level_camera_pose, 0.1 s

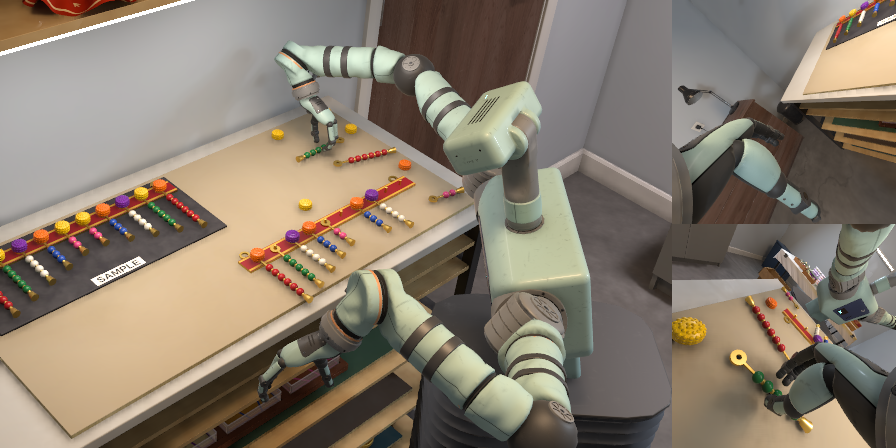R 74 1193 1852, 1 100 0, 70 0 -71, 24, tips 13 22 104, 17 59 105, 3 58 105. L 35 1046 952, 0 100 0, 96 0 27, 81, tips 13 10 103, 18 -89 104, 3 -90 105. Base. Camera 1227, 5 61 79, 100 -9 0
R519798713501600500570500429024t500500500i500500500m500500500 L509761488500600500596500527081t500500500i500500500m500500500 B500500500

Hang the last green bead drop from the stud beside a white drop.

R519801713501600500570500429016t500504500i500496500m500495500
